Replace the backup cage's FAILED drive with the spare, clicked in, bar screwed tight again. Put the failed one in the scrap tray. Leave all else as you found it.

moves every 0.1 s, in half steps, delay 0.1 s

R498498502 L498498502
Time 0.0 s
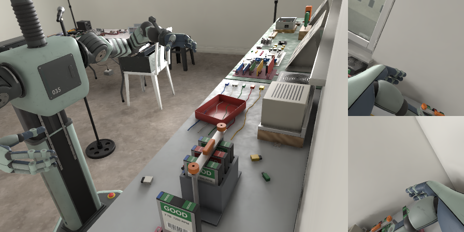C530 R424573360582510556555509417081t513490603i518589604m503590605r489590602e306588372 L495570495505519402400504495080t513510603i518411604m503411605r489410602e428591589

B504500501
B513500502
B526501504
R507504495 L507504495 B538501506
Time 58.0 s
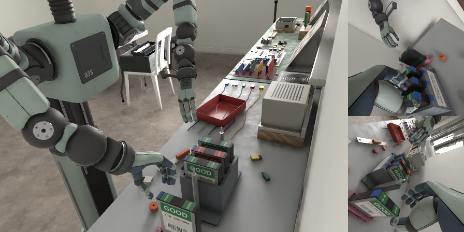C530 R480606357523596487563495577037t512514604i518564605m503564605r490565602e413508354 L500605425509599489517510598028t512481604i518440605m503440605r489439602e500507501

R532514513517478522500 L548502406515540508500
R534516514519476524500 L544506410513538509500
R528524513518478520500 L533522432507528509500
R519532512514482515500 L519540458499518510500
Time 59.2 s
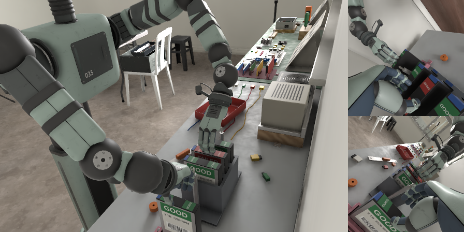C530 R488616361503600507546492588037t512514604i518564605m503564605r490565602e428524352 L511615404497600493545508589028t512481604i518440605m503440605r489439602e505526480

hold
L500498504
hold
L498500502
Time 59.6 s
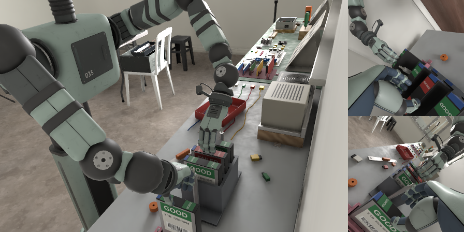C530 R488616361503600507546492588037t512514604i518564605m503564605r490565602e428524352 L512615404497600493545508589028t512481604i518440605m503440605r489439602e505526480

hold
hold
R496508500 L498510504
R496518498500498500500 L498522504
R496524498 L498528502500502500500
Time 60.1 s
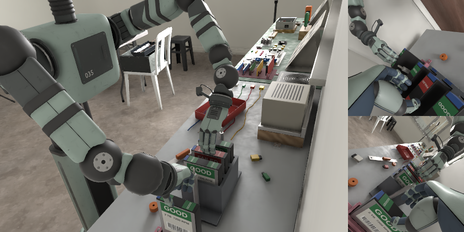C530 R488618361503600507546492588037t512514604i518564605m503564605r490565602e428525352 L512617404497600493545508589028t512481604i518440605m503440605r489439602e505526480

R498524500 L498526502
R498522502 L498524504
R498516502t501503500i500499500m500499500r500498500 L498520504t500499500i500501500m500501500r500502500
R498508502t501506500i500495500m500495500r500495500 L498512502500498500500t500496500i500504500m500499500r500505500
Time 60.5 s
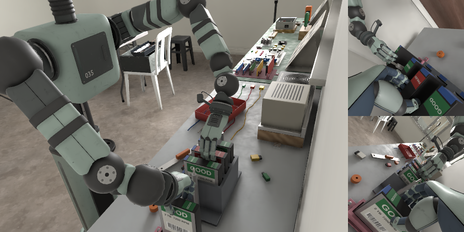C530 R488623360503600507546492589037t512515605i518564605m503564605r490565602e430529351 L512622404497600493546508588027t512481604i518440605m503442604r489439602e506531478

R498502502500498498500t500509500i500492500m500492500r500491500 Lt500496500m500498501
Rt500511500i500490500m500489500r500489500 Li500505500r500505500
R500500500500502500500t500503499i500498500m500499500r500495500 Lt501493498i500504499m500501500r501502499
Rt502516495i499493498m501498499r500497499 Lt503477492i499513496m500505499r501504499
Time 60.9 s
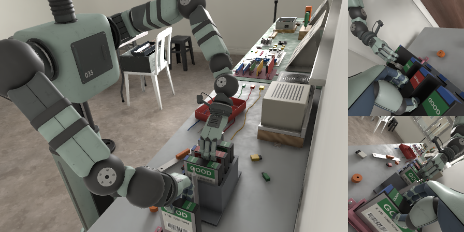C530 R488624360504600507545492589024t513520605i518557606m503557606r489556603e430530351 L512623404496600492545509589023t512479604i518442606m503442604r489442603e506532478

R498500502500498500500t504532486i499485494m501495497r500496499 Lt505464482i499521492m501510497r501507498
R498500502500498500500t505540479i499478491m501490496r501493498 L498506504t505461479i499523490m501511496
R498498502500502500500t505538480m500490496 Lt505461479i499524490m501512496
R498492502t505539479i500475490m500487495 L496498504502500500500
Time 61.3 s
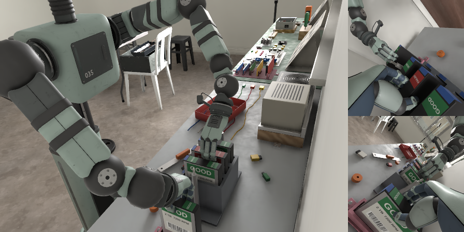C530 R487624360504600507545492589021t513524604i517557605m504557605r490557602e430530351 L512623404497600492545508589020t513476604i517444605m504443604r490442602e506532478

R498484502 L498492502
R500476502 L498484502
R500470504m501489496 L498474504
R499458506 L498466504
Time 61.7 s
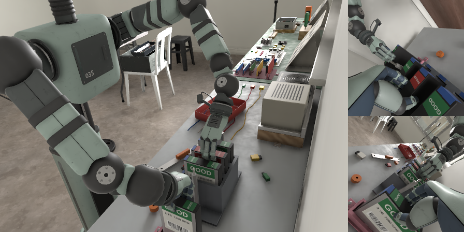C530 R488621360503600507545492589021t512523604i513556605m502556605r490556602e429527352 L512622404496600494546507589020t512477604i516444605m504443605r489443602e505530478

R497446506 L496462504
R496430504 L496466504
R498418504 L498460502
R500408502t501539478i504474489r500496499 L500446502t505464482i501521492m500510497
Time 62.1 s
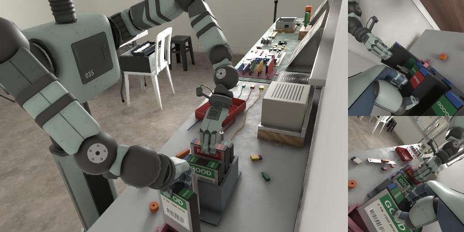C530 R488607360504600507546492589019t517524604i513557605m503555605r490553602e425518353 L511614404496600493546508589020t512477604i516444605m504443605r489443602e504525480

R498402502 L500428504t505466483i501520492r500506498
R496398504 L498412504t504467484i501520493m500509497
R497400506t499539478i503474489r500496499 L496402504t504468485i500519493r500505499e489458523
R498410504 L498398504
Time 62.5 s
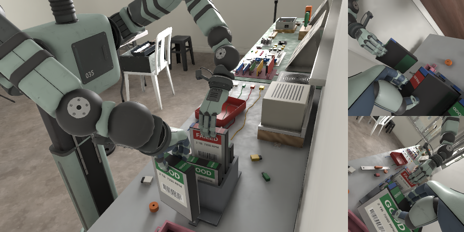C530 R488589360504600507546492588020t517524604i514557605m503555605r490553602e419510355 L512600404497600493546508589021t513477604i517444605m503443605r489443602e502517483

R498422504 L498400504t503469486i499518493
R498442502t499539478i499476490r500494498 L498408502m501508497
R498464502t500538479i498477491 L498420502
R498482502 L500440502
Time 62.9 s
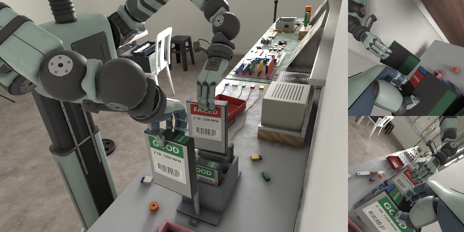C530 R487574360504600507546492588020t513523604i519557605m503556605r489556603e414504357 L511577404496600493545508589021t514477604i516443605m504444605r489444602e497506489

Rt501537481i498478492r501492497 L500462502
L498482504
hold
L496494504t501469486i501519493r501505499
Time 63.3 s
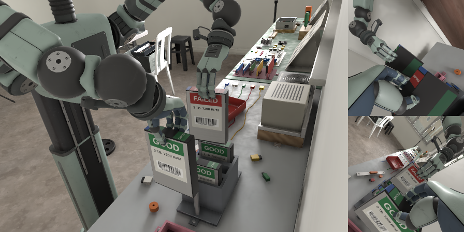C530 R488574360504600507546492588021t513523604i517557605m503556605r489555602e414504357 L512573404496600493545508589021t514477604i516443605m504444605r489444602e496505490

Rt500536482i500478491m501490496r501494498 L496494504
Rt500535482i500479491
Rm501491496
Ri499481492
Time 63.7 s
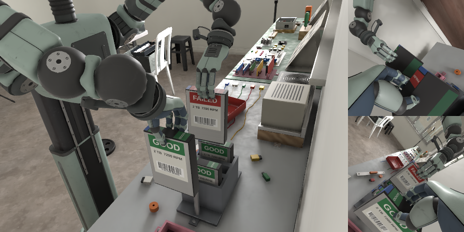C530 R488574360504600507546492588021t511523604i518556605m504556605r490556603e414504357 L512573404496600493545508589021t514477604i518443605m504444605r489444603e496504490

Rt502537481i499481492m500490496 L496496504
Rt504539479i499480492 Lt500469486
Rt504540479i498479492m500489496r500492497 L496494504
hold
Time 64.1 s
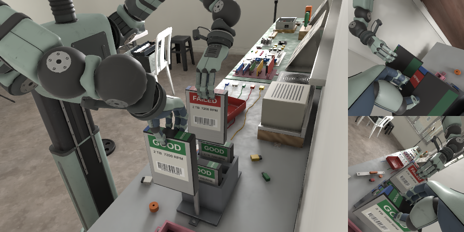C530 R488574360504600507546492588021t511523604i520555605m504556605r490557603e414504357 L511573404496600493545508589021t514477604i518443605m504444605r489444603e496505490

Rt505540479
Rt505539479i499478491r500493498 L497494510
L500494518500496500500
L504496534500490500500
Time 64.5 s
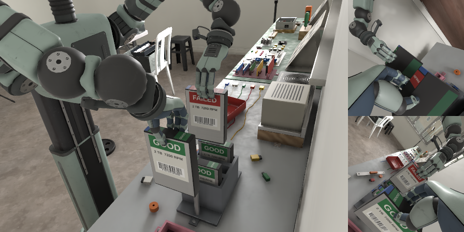C530 R488574360504600507546492588021t511523604i514556605m503556605r489556602e414504357 L512573405496600493544508589021t514477604i518443605m504443605r489444603e496504491

L506496554502484500500
R501494510i503476490 L511494575502476500500
R504494520498500500500 L514492591502470500500t499470486r501506498
R512494533 L515494601502468500500
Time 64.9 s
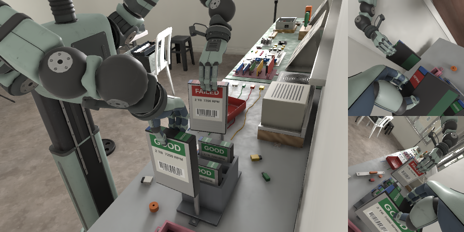C530 R488574361504600507546492588021t512523604i514556605m503556605r489555602e414504357 L514573417497600494531507595021t514477604i518443605m504443605r489444603e494500500

R520494550 L516494607502466500500e480488589
R530494567498502500500e526496517 L518496607502466498500
R540494584e533494524 L518496605502466498500
R545494592496502500500e542494533 L516500605502466500500
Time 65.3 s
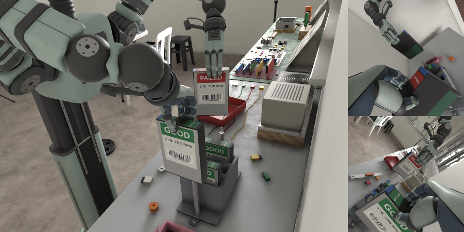C530 R494574372503600506547493588021t512523604i514556605m503556605r489555602e417502361 L518573440500600494506506600021t512477604i518444605m504443605r490444603e488497520

R545496596496504500500 L516508603502466500500
R538496584 L514514587502472500500
R527494561 L509512563502480500500
R519496540498502498500 L505510544502484498500t501469486
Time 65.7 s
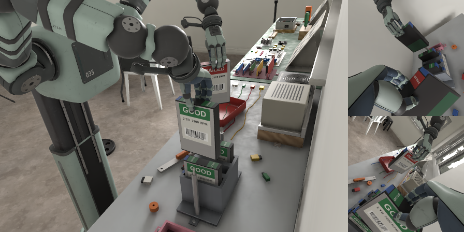C530 R504574392502600504548495588021t512523604i514556605m503556605r489555602e426500369 L522576461501600495482505598021t512477604i518444605m504443605r490444603e480498538

R514496533 L502510536502486498500e496520533
R514496537 L502510538500486498500e512570569
R514508539 L506516554500482498500e521628598
R514522539 L512524571500478498500e517658593
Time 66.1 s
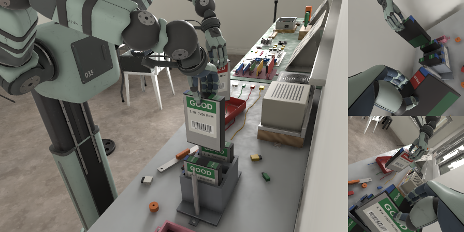C530 R508574400503600503549496587020t512523604i514556605m503556605r489555602e430500373 L523580469502600495471505596021t512477604i518444605m504443605r490443603e479506549

R511536529498502500500 L513530581502474500500e506662570
R503550512 L514534587502470498500
R494558499 L512538589502470498500
R491558495 L512538587502470498500e466628518
